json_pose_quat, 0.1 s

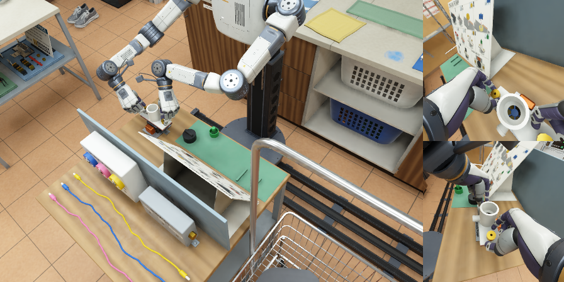R 564 -172 87, -37 21 -91, 48 88 0, 20, tips 15 22 125, 16 71 126, 6 43 74, -10 40 66, -22 39 60. L 560 -51 84, 26 -11 -96, -42 -91 -1, 10, tips 15 -29 124, 15 -63 125, 7 -45 63, -10 -42 56, -22 -41 51. Base. Camera 1075 786 1146, -41 -45 -79, -65 75 -8
{"right": {"position": [0.564, -0.172, 0.087], "rotation": [0.211, -0.243, -0.945, -0.054], "gripper": 0.020, "thumb": [0.015, 0.022, 0.125], "index": [0.016, 0.071, 0.126], "middle": [0.006, 0.043, 0.074], "ring": [-0.010, 0.040, 0.066], "little": [-0.022, 0.039, 0.060]}, "left": {"position": [0.560, -0.051, 0.084], "rotation": [0.026, 0.967, -0.212, 0.139], "gripper": 0.010, "thumb": [0.015, -0.029, 0.124], "index": [0.015, -0.063, 0.125], "middle": [0.007, -0.045, 0.063], "ring": [-0.010, -0.042, 0.056], "little": [-0.022, -0.041, 0.051]}, "base": [0.000, 0.000, 0.000]}

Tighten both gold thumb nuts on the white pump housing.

{"right": {"position": [0.564, -0.172, 0.085], "rotation": [0.207, -0.243, -0.946, -0.053], "index": [0.015, 0.071, 0.125], "middle": [0.006, 0.043, 0.073], "ring": [-0.010, 0.040, 0.065], "little": [-0.021, 0.039, 0.060]}, "left": {"rotation": [0.026, 0.967, -0.212, 0.138], "gripper": 0.000, "thumb": [0.016, -0.039, 0.122], "index": [0.016, -0.053, 0.122], "ring": [-0.011, -0.043, 0.056], "little": [-0.021, -0.041, 0.051]}}
